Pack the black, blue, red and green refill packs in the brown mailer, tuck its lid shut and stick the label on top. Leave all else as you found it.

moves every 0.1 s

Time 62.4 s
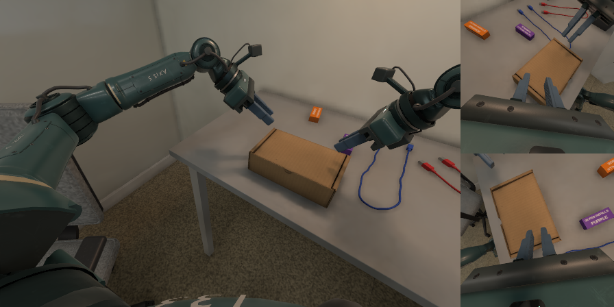C542 R564576342461582542573500569016e615532250 L524570366574567492489500401030e423553330

L497499504
L499499501501501500500
hold
L500500500500500500500
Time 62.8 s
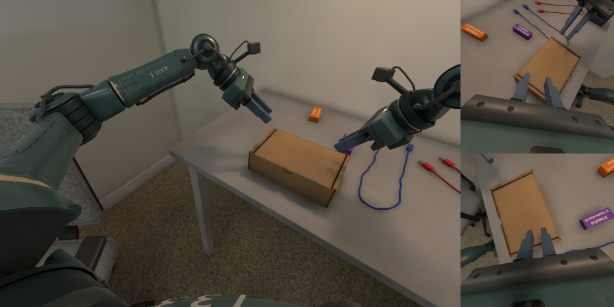C542 R564576342460582542573500569016e615532250 L523570367574567489485500401030e424553330

hold
B500500499
B497499492
B493498479
B488497464
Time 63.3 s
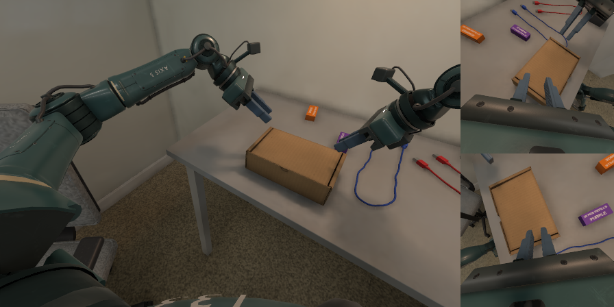C542 R564576342461582542573500569016e615532250 L523570367574567489485500401030e425553330

B483497451
B479496440
B477495432
L500500500 B476495428
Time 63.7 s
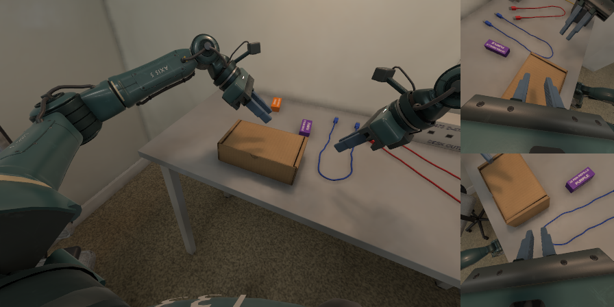C542 R564576342461582542573500569016e615532250 L523570367574567489485500401030e425553330

B476495428
B477496430
R500500500 B479496436
B482496446
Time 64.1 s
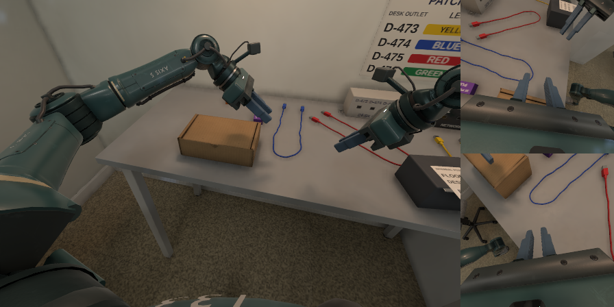C542 R564576342460582542573500569016e615532250 L523570367573567489485500401030e425553330

B486497459
B490498472
B496499487
hold
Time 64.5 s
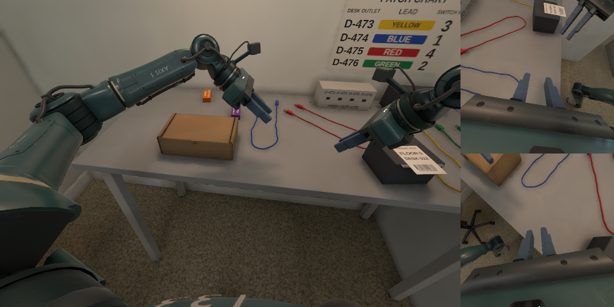C542 R564576342460582542573500569016e615532251 L523570367573567489485500401030e425553330

hold
hold
hold
hold
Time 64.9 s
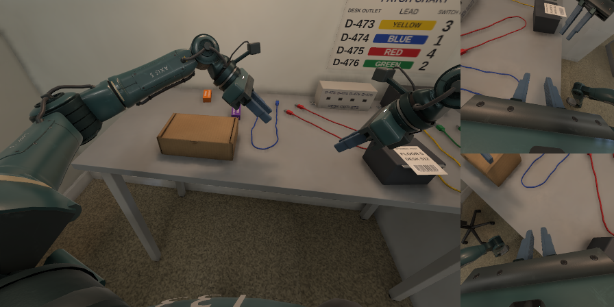C542 R564576342460582542573500569016e615532250 L523570367574567489485500401030e425553330

R506501498504498498500 L488500503500498500500
R513501496508496497500 L475500507500495500500
R520502493511494495500 L463500510500493500500
R524502492514492494500 L456501512500492500500
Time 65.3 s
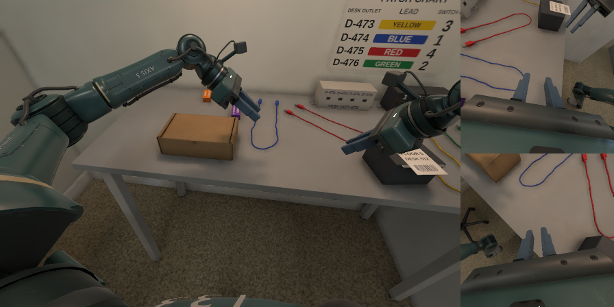C542 R569576340462579548569490572016e619534245 L513570369574567494491500400030e417552327

R526502492515491494500 L452501513500491500500
R526502492515491494500 L452500513500490500500
R526502492516491494500 L452500513500491500500
R525502491516492494500 L451501513500491501500
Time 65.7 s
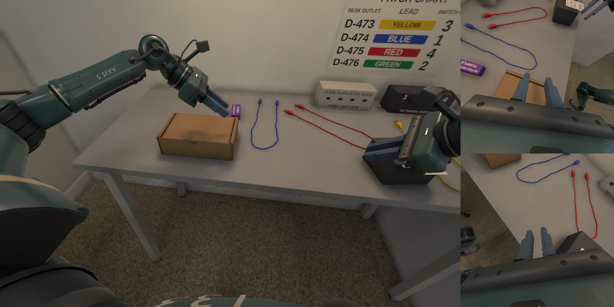C542 R580577336462570560557467575016e625539233 L493570375575567504505500400030e403551318

R526502491515492494500 L451501513499490501500
R525502491515491494500 L451501513499491500500
R525502491516491494500 L451501514500491500500
R525501491516491493500 L451501514500491500500
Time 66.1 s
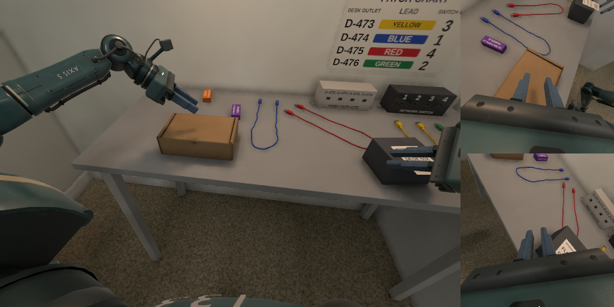C542 R591578332460559571544444571016e628546221 L471570380573567514519500402030e393548310

R525501491515491493500 L453501513500491500500
R525502491515492494500 L456501512500491501500
R525502491516492494500 L465500510500493501500
R525502490516491493500 L475500507500495500500
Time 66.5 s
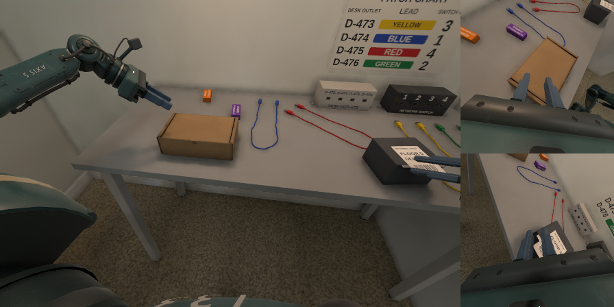C542 R602578328456546578529426560016e629553211 L452570385571567523531500405030e388545303

R525502490516491493500 L487501504
R525502490516491494500
R525502490516491494500 L500500500
R524502490516491493500
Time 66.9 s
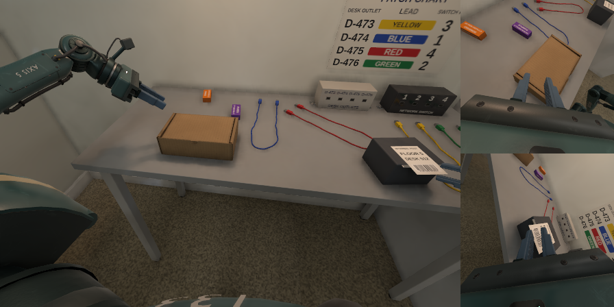C542 R613579324450532581514411544016e628560206 L449571386570567525533500406030e387545302

R522502490515491493500e497511498
R522502491514492494500
R518501492511494495500
R511501494508496497500
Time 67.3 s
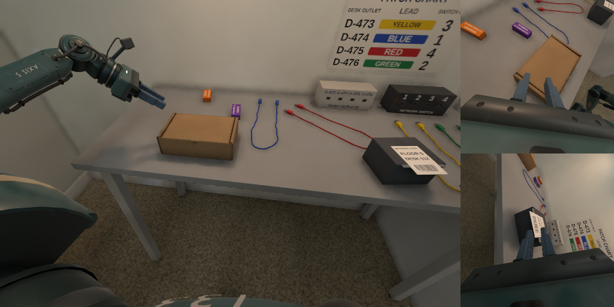C542 R622580320443521580502404526016e627565206 L449571386570567525533500406030e387545302

R505500497505498498500
hold
hold
hold
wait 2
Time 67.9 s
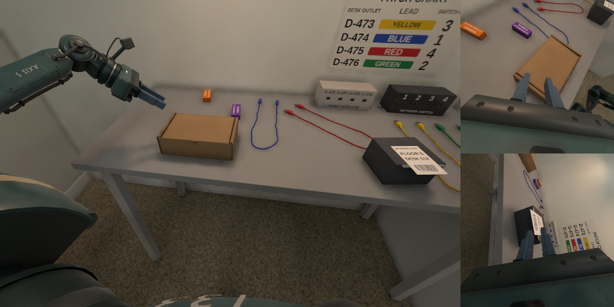C542 R624580319442518580500402522016e626566206 L449571386570567525533500406030e387545302

R500499501
hold
hold
R500500500499500500500
hold
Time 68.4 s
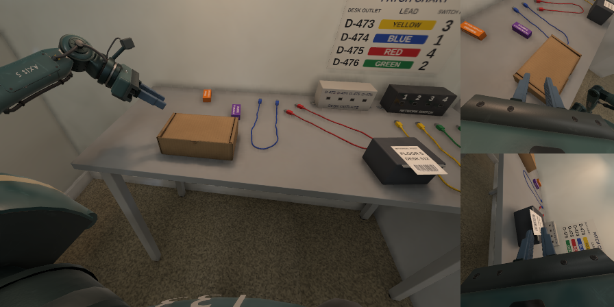C542 R624579319442518579500403522016e626566206 L449571386570567525533500406030e387545302

R500501501500500500520 L500500500500500500470
R495504506
R490507511
R488507514
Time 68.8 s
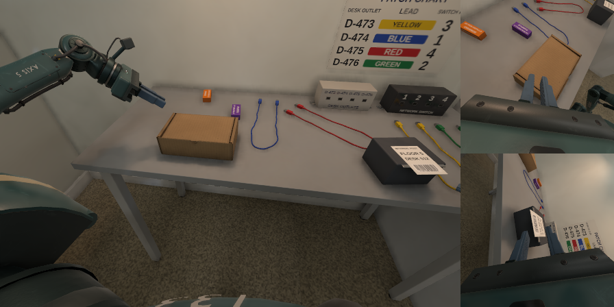C542 R622581322442518579500403522036e626567208 L449571386570567525533500406009e387545302

R489507514
R489504515
R489502515
R489500514
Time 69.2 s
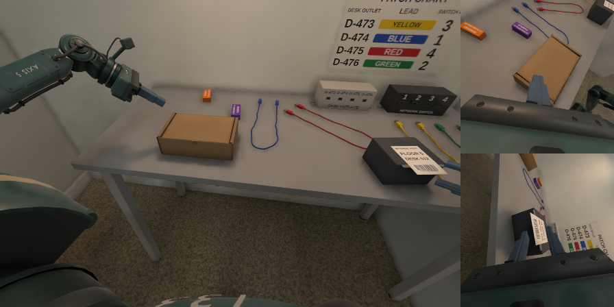C542 R617583328442519579500403523036e625569213 L449571386570567525533500406000e387545302

R491500512
R494500507
hold
R500500500
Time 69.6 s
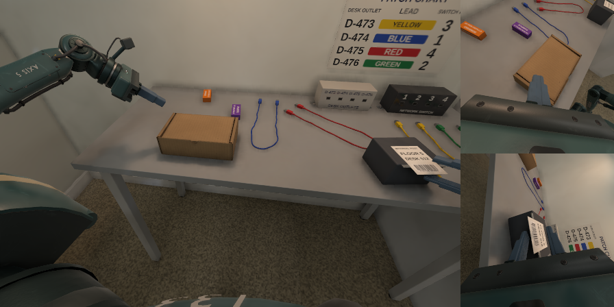C542 R614583331442519579500403523036e624570216 L449570386570567525533500406000e387545302

hold
R500500500500500500464
hold
hold
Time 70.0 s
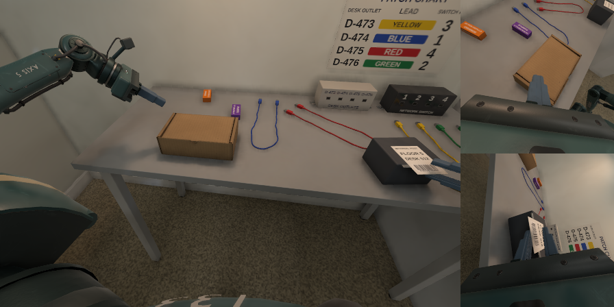C542 R614583331442519579500403523017e624570216 L449571386570567525533500406000e387545302

hold
hold
hold
hold
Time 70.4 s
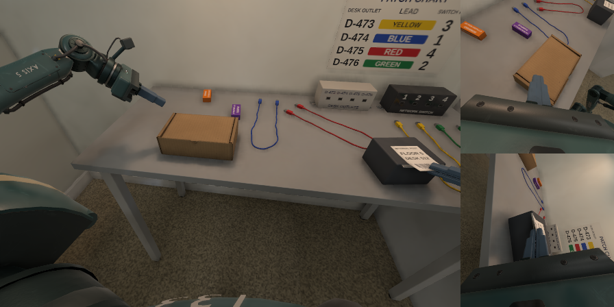C542 R614583331442518579500403523000e624570216 L449571386570567525533500406000e387545302

hold
hold
hold
R501493500
R501487499
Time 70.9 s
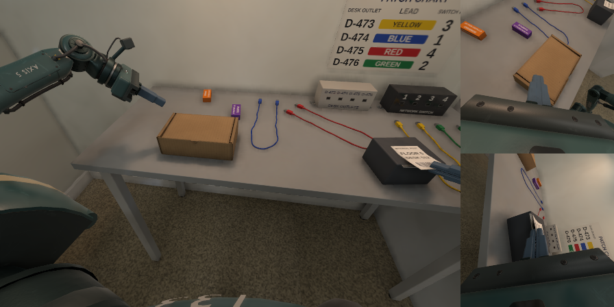C542 R614581331442518579500403523000e624569216 L449571386570567525533500406000e387545302

R501483498499500500500
R500482497497500500500
R500479495493500499500
R499476492490500499500e508474495
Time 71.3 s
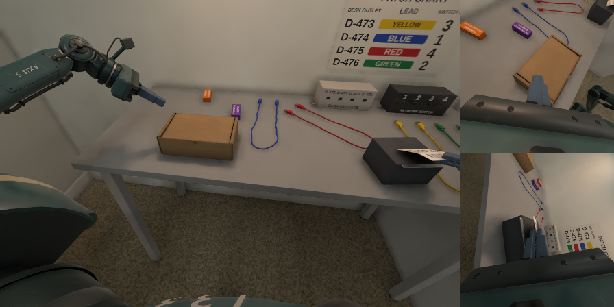C542 R614572329442524578499404529000e626564214 L449571386570567525533500406000e387545302

R497476492489500500500
R492479495490500500500
R483485500493500500500
R474490506496500500500
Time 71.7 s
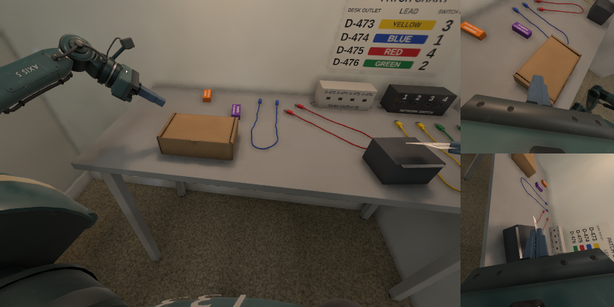C542 R609565328442534574500409541000e629555214 L449570386570567525533500406000e387545302

R463496512498501500500
R454498516
R448500518500501500500
R447500519501502500500e497492521
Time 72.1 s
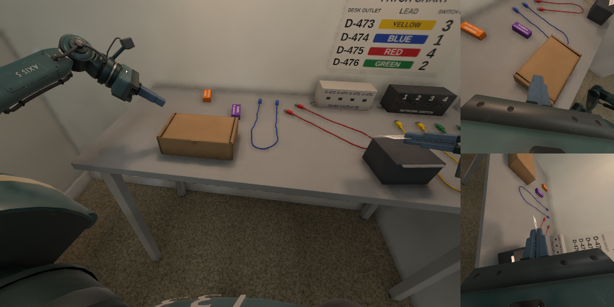C542 R589564335444535575501410543000e628554219 L449570386570567525533500406000e387545302

R447499518
R448499518500502500500
R447500519
R447499518500501500500
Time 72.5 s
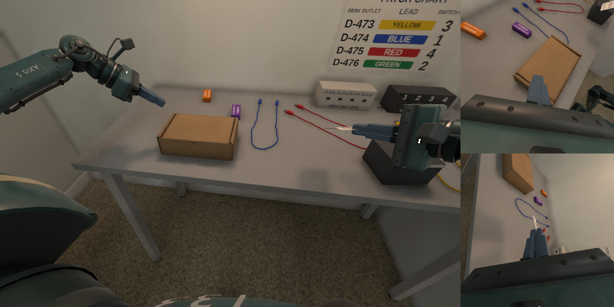C542 R566564344445535576501409542000e625549231 L449571386570567525533500406000e387545302

R447500518500502500500e486471536 Le499500500
R448500518e482468537
R450500517500502500500e479483536
R452500517
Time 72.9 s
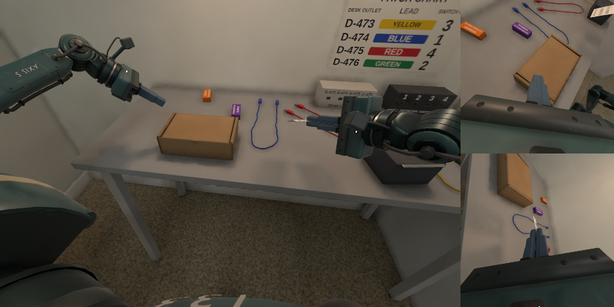C542 R544564351447535577502409542000e618538247 L449570386570567525533500406000e387544302

R451499518500502501500
R450498519500502501500
R448499519500502500500
R448500519501502500500e461514534
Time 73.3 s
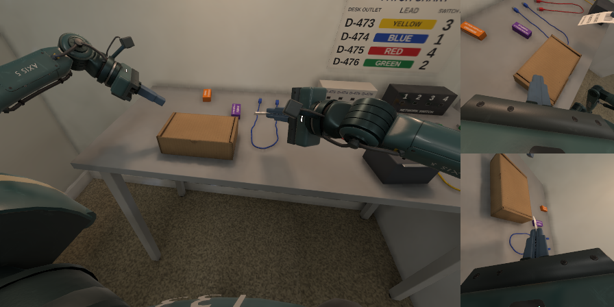C542 R521564360449535578503410543000e605546263 L449570386570567525533500406000e387544302

R448501519501502500500
R448503518500502501500
R447505518500502501500
R448507518500502500500
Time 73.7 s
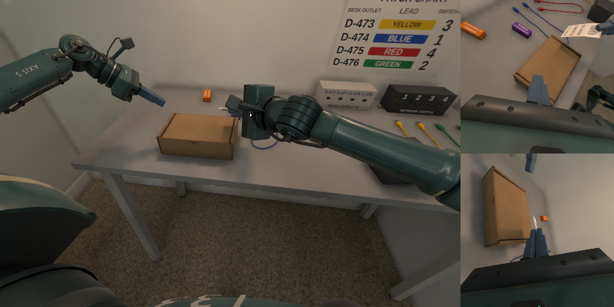C542 R499566368450535580505409542000e586552275 L449570386570567525533500406000e387544302

R449508518500502500500
R451508518
R459506514500501500500
R469505510500501499500
